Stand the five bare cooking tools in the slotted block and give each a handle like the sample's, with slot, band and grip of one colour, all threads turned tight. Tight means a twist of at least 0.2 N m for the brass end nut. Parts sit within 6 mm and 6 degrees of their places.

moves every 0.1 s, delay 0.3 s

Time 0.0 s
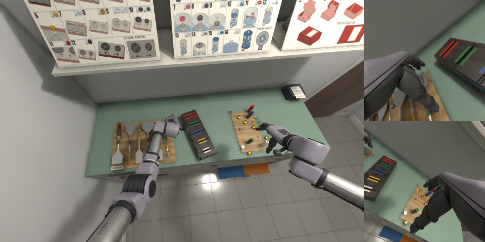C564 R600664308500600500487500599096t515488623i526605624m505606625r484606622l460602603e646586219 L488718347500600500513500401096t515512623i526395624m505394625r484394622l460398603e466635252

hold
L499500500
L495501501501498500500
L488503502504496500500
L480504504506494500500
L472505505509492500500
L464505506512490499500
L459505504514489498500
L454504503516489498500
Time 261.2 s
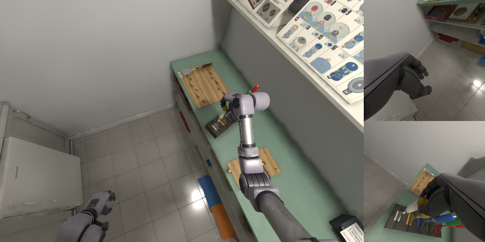C564 R560667352499600500467500595016t514531624i522564625m505562625r488541557l473539553e567642255 L415695235503598479507479402026t515474624i522432626m505432626r489460566l473462559e413622143

R499500501500555499500
R500500501500554498500
R500500501500556498500
R500500501499556499500
R500500501499556499500
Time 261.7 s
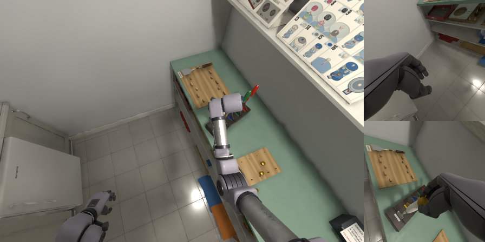C564 R561667353499600500561501579016t514531624i522564625m505562625r488542556l472539551e545642254 L415695235502598479507479402026t515474624i522432626m505432626r489460566l473462559e413622143

R500500501499555499500
R500500500499553499500
R501499499499546500500
R501499499499534500500
R501499499499519500500
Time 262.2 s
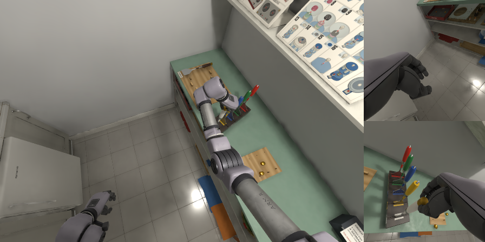C564 R561667353499600501600501490016t514532624i522564625m505562625r488542556l472539551e539627271 L415695235503598479507479402026t515474624i522432626m505432626r489460566l473462559e413622143

R500499500499507500500
Rt504513497i499492498r500501499l500501500
Rt504511497i499493498m500495498
hold
Rt502511497m500496498
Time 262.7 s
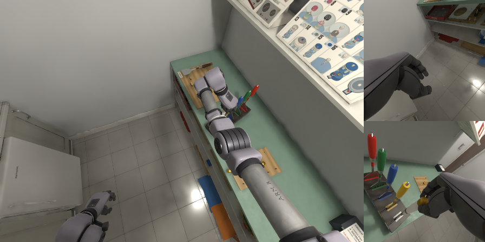C564 R561667353500600500587500451016t514532624i522564625m505562625r488542556l472539551e540610285 L415695235503598479507479402026t515474624i522432626m505432626r489460566l473462559e413622143

Rt501509498i500495499m500497499
R499500500t500503500i500498500m500499500
R499500499500499500500t500499500i500501500m500501500
R499500499
R499500500500497500500i500501500m500501500
R500500501500488500500t500499500i500501500m500501500
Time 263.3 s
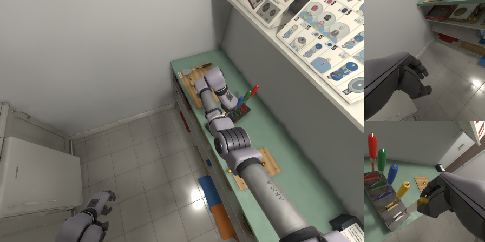C564 R561667353500600500587500451017t516531625i522565626m505562625r488543555l472540551e540610285 L415695235503598479507479402026t515474624i522432626m505432626r489460566l473462559e413622143

R501500500500475500500t500497500i500503500m500503500
R500501499500461500500t500493500i501506500m500506500r500499503l500499502
R500501499500451500500t500495500i500504500r500497506l500499504
R500501499500446499500i500502500r500498507l500499504
R500500499501444499500r500498506l500499505
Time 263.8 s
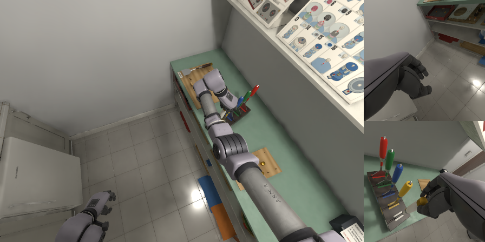C564 R561667353499600500595500468022t516529625i522567626m505564625r488543555l472540551e539617280 L415695236503598479507479402026t515474624i522432626m505432626r489460566l473462559e413622143

R500500499501445500500r500500505l500499504
R500500500501445500500l500499504
R500500500501445500500r500500502l500499502
R500499500501444500500
R501499500501445500500
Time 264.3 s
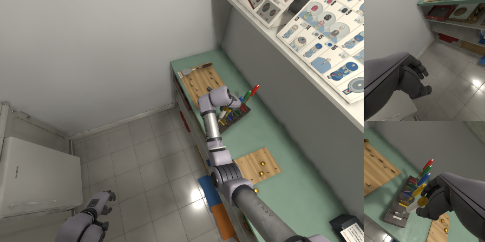C564 R560667353500600499581501559031t515524625i523571626m505570625r489540564l473539557e541638259 L415695235503598479506479402026t515474624i522432626m505432626r489460566l473462559e413622143

R501499500500444501500
R500500500500445501500
R500499500500444501500
R501499500500445501500
R501499500499445501500
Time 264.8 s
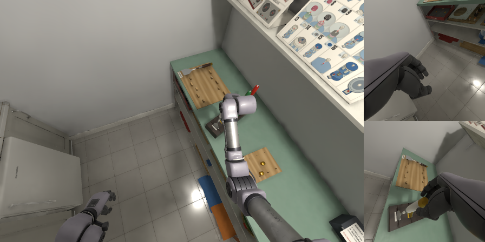C564 R560668352501600499495501600031t515523625i523571626m505570625r489540566l473538559e557644252 L415695235503598479506479402026t515474624i522432626m505432626r489460566l473462559e412622143

R501499500499445502500
R501499500499445502500
R502499501499444501500
R500499501499447501500t500503500i500496500m500498500
R499498500499456501500t500506500i499493500m500495500
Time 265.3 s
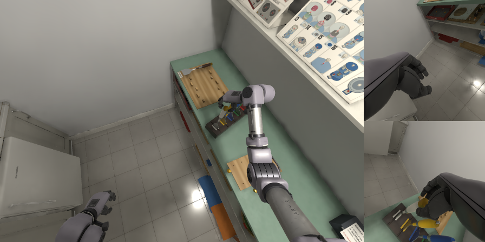C564 R560668352502600500413501550031t515523625i523571626m505570625r489540566l473538559e574634264 L415695235503598479506479402026t515474624i522432626m505432626r489460566l473462559e413622143

R500498499499466500500m500495500
R500498499499480500500t500506500i499493500m500495500
Rt500505500m500495500
Rt500505498i500496498m500498499
R500500500500502500500t500509497i500495498m500497498r500500497l500500498
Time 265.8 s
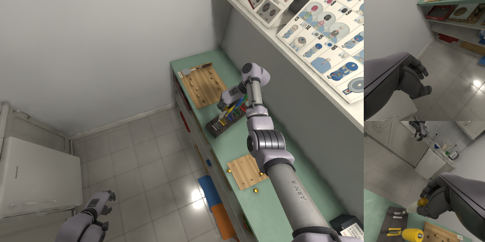C564 R561668352500600501406500467022t515528625i522565626m505566625r489540566l473538559e567610286 L415695235503598479507479402026t515474624i522432626m505432626r489460566l473462559e413622143

R500500500500512500500t501510497
R500500500500525500500t501510497i500495498m500496498r500500497l500500497
R500501499500539500500t502511497i500494498r500500497
R500500500500550500500t502512496i499493498m500495498l500500498
R499500499500555500500t502514496m500494498r500500497l500500498
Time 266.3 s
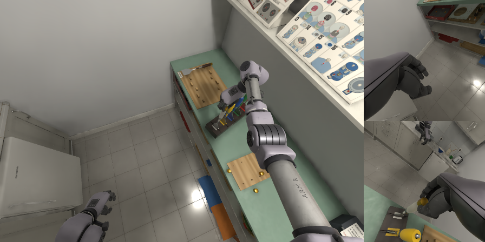C564 R561667353500600500405500468018t515530624i522563625m505564625r489540564l473538558e567610286 L415695236503598479507479402026t515474624i522432626m505432626r489460566l473462559e413622143

R499500500501556501500i499492498r500500497l500500498
R499500500501556501500l500501498
R499500501501556500500r500501497l500501498
R499499501501556500500
R499499501501555500500
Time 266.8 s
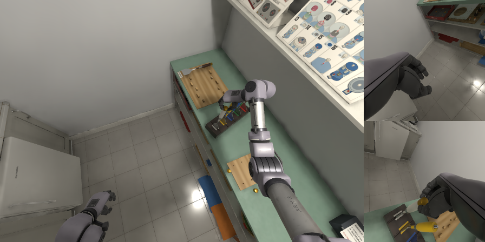C564 R561667352501600499414501550017t515531624i522562625m505563625r489540560l473538555e574634265 L415695235503598479506479402026t515474624i522432626m505432626r489460566l473462559e413622143

R500500501500554499500t503514496r500501499l500501498
R500500501500555499500
R500500501500555499500
R500500501500556499500
R499500502500556498500
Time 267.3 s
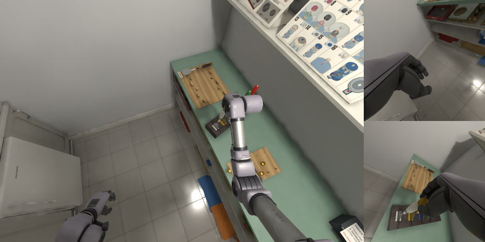C564 R560667352499600499497501600017t515531624i522562625m505563625r488541557l473539552e557644252 L415695235503598479507479402026t515474624i522432626m505432626r489460566l473462559e413622143

R499500501499555498500
R499500501499554499500
R501500501499554499500 L500500500
R501500501499555499500
R500500500499554499500
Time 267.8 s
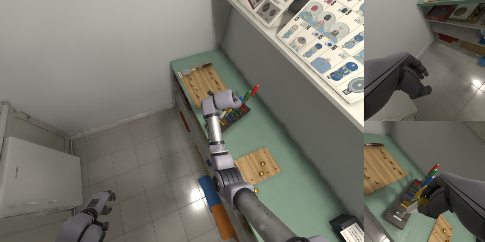C564 R560668353499600500583501556017t515531624i522562625m505563625r488542556l472540551e541638259 L415695235502598479507479402026t515474624i522432626m505432626r489460566l473462559e413622143

R500499499499545499500
R501499499499534500500
R501499499499519500500
R500499500499507500500
hold
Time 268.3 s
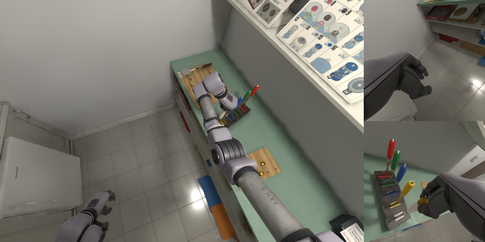C564 R561668353500600501594500467017t515531624i522562625m505563625r488542556l472540551e539617280 L415695236503598479507479402026t515474624i522432626m505432626r489460566l473462559e413622143

hold
hold
hold
R500500500500499500500t501507498i500496499m500497499
Rt499500500i500499500m500499500
Rt500499500i500501500m500501500
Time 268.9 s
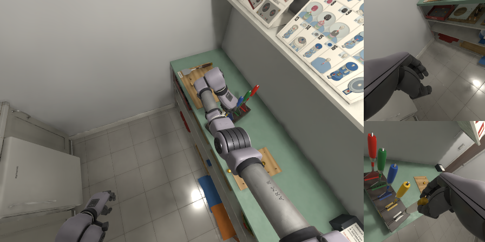C564 R561668353500600500587500451017t515531624i522562625m505563625r488542556l472540551e540610285 L415695235503598479507479402026t515474624i522432626m505432626r489460566l473462559e412622143

R500500500500498500500
R500500500500487500500t501500500i500501500m500502500
R500500500500475500500t500499500i500502500
R499501499500461500500t500495500i500505500m500505500
R499500500500451500500i501506500r500499505l500499504
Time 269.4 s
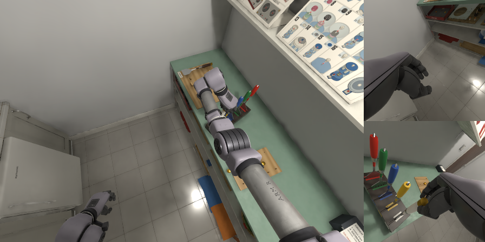C564 R561667353500600500589500454020t515529624i522564626m505565625r488542556l472540551e540611284 L415695236503598479507479402026t515474624i522432626m505432626r489460566l473462559e412622143

R500501499500447500500r500498506
R500500499501446500500r500498506l500499505
R500500499501444499500r500499505l500499505
R500500499501446499500r500500504
R501500500501446500500l500499503
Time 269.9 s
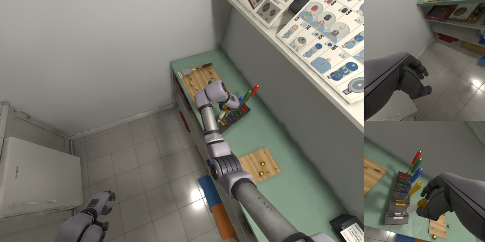C564 R560667353499600499595501532030t515524624i522570626m505570625r489540561l473539554e539631267 L415695236503598479507479402026t515474624i522432626m505432626r489460566l473462559e412622143

R501500500500446501500
R500500500500445501500l500500501
R500499500501445501500
R500500499501446501500
R501500500500445501500
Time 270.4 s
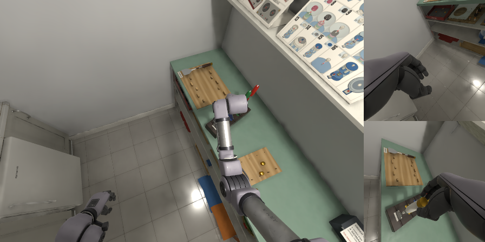C564 R560668353501600499524501597031t515524624i523570626m505570625r489540566l473537559e548643253 L415695235503598479506479402026t515474624i522432626m505432626r489460566l473462559e412622143

R500499500499445501500
R501499500499445501500
R501499500499445502500
R501499501499445502500
R501499501499446501500
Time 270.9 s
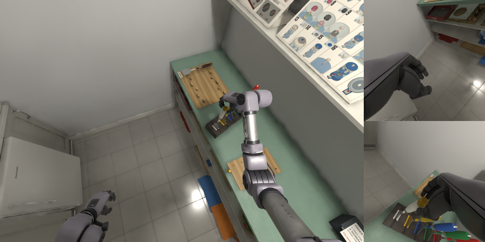C564 R560668352502600500431501573031t515524624i523570626m505570625r489540566l473538560e570640257 L415695235503598479506479402026t515474624i522432626m505432626r489460566l473462559e412622143

R501499500499448501500t500502500i500497500m500498500
R500499500499456501500t500505500i499494500m500495500
R500498500499467500500
R499498499499481500500t500504500i499494500m500495500
Rt500504500i500495500m500495500
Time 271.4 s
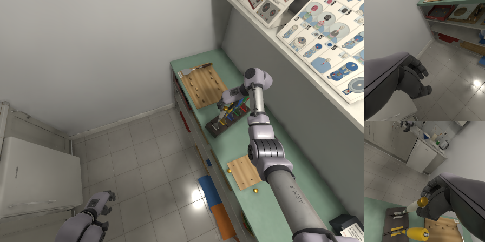C564 R561668353500600501401500484029t515525624i522569626m505569625r489540566l473538560e571620279 L415695235503598479507479402026t515474624i522432626m505432626r489460566l473462559e413622143

R500500499t500504500
R500500499500502499500t500503499i500497499m500499499
R500501500500512499500t501509497i500496498m500498498r500500498l500500498
R500501500500525500500t501514495i499493497m500496497r500500497
R500500500500539500500t502515496m500495498l500500497
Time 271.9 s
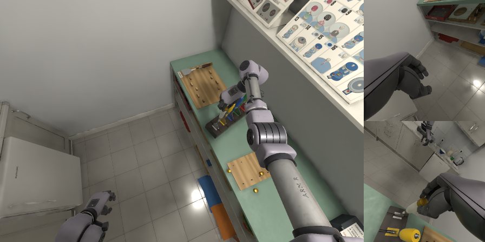C564 R561667353500600500408500462019t515528625i522562626m505563626r489540566l473538560e566606289 L415695235503598479507479402026t515474624i522432626m505432626r489460566l473462559e412622143

R500500499500549500500i499492498m500494498r500500497
R499500499500555501500r500500497l500500498
R500500500501556501500l500500498
R499500500501555501500r500500497l500500498
R499500500501555501500
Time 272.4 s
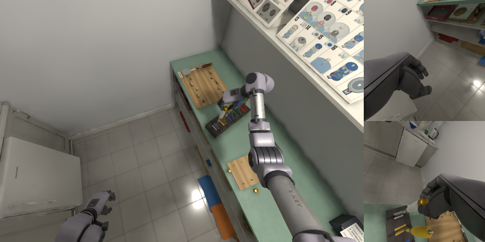C564 R561668352501600499403501523017t514531624i522562625m505563625r489540562l473538557e572626274 L415695235503598479506479402026t515474624i522432626m505432626r489460566l473462559e412622143

R499500501501556500500r500501497l500501498
R500500502501555499500
R500500501501556499500
R500500501500555499500t503513496r500501499l500501498
R499500501500556499500
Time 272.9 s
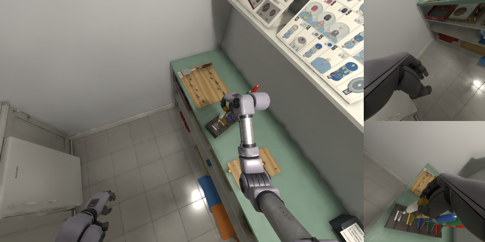C564 R560668352500600499467500594017t514531624i522562626m505563625r488541558l473538554e567642255 L415695235503598479507479402026t515474624i522432626m505432626r489460566l473462559e412622143

R499500501500556499500
R499500501500556499500i499492497r500501499l500501499
R500500501499554499500
R500500501499554498500
R500500501499555498500
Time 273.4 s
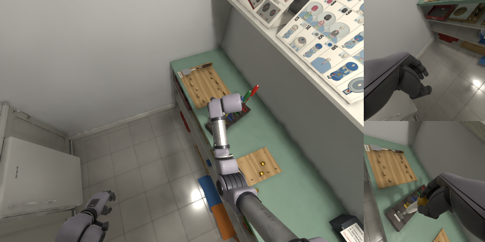C564 R560668353498600500562501578017t515531624i522562626m505563625r488542556l472539551e545642254 L415695235502598479507479402026t515474624i522432626m505432626r489460566l473462559e413622143

R500500501499555499500
R500500501499553500500
R501499500499545500500
R501499499499534499500
R501500499499519500500
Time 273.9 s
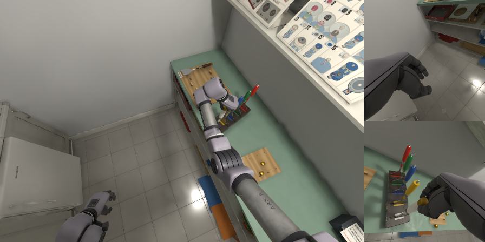C564 R561668353499600501600501491016t515530624i522562625m505562624r488543556l472540551e539627271 L415695235503598479507479402026t515474624i522432626m505432626r489460566l473462559e413622143

hold
hold
hold
R499499500t502510497i500494498m500496498
R499499499500499500500t501504499i500498499m500499499
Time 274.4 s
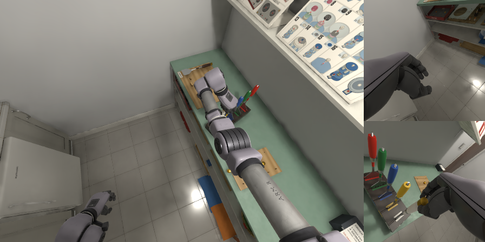C564 R561668353500600500587500451017t515530624i522562625m505562624r488543556l472540551e540610285 L415695235503598479507479402026t515474624i522432626m505432626r489460566l473462559e412622143

Rt500499500i500501500m500501500
R500500500500497500500
R500500501500488500500t500499500i500501500m500501500
R500500501500475500500t500499500m500501500
R500501500500461500500t500497500i500503500m500503500
R500501499500451499500t500495500i501506500m500505500r500499503l500499502
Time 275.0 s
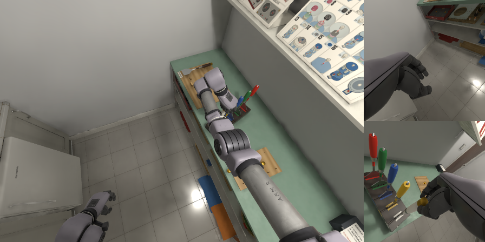C564 R561668353499600500588501453020t515529624i522564625m505564625r488543556l472540551e540612284 L415695236503598479507479402026t515474624i522432626m505432626r489460566l473462559e412622143

R500501499500446499500t500496500r500498506l501498505
R500500499500445499500r500497507l501497506
R500500500501445500500r500498506l500499505
R500500499501445500500r500500505l500500504
R500500499501445500500
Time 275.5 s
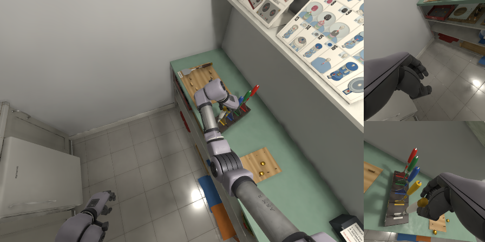C564 R560668353499600499597501522029t515524624i522569625m505569625r488541558l473539553e539631267 L415695235503598479507479402026t515474624i522432626m505432626r489460566l473462559e412622143

R500500500501445500500
R500500500501445501500
R501499500500445501500
R501499500500444501500
R500499501500444501500
